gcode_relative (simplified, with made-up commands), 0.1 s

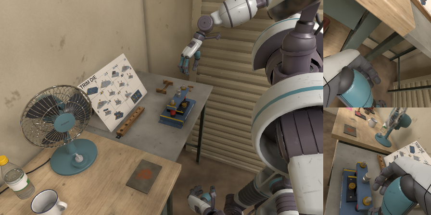R 418 -494 1093, 0 0 -100, 61 79 0, 40, tips 21 28 153, 34 88 154, 9 89 155. L 221 25 778, -20 -90 -39, -87 -2 49, 40, tips 21 -27 153, 30 -88 155, 6 -88 154. Base. Camera 211 596 1695, 26 -74 -62, -95 -31 -4

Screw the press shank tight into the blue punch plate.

M2
